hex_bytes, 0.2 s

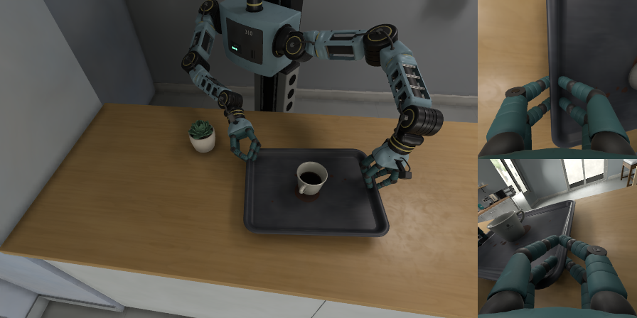R -2 653 551, 27 30 -91, -93 33 -17, 0, tips 18 -4 131, 19 9 131, -19 10 132, -19 -7 130. L 352 666 456, -24 97 -9, -97 -23 7, 4, tips 19 8 130, 19 -13 132, -19 -11 129, -19 9 129. Camera 716, -4 77 64, 100 5 0

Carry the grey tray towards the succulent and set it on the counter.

808802800800800800FFF80080080080080E7FD800800800800800800800800800800800800FFF8008008008008057F480080080080080980E
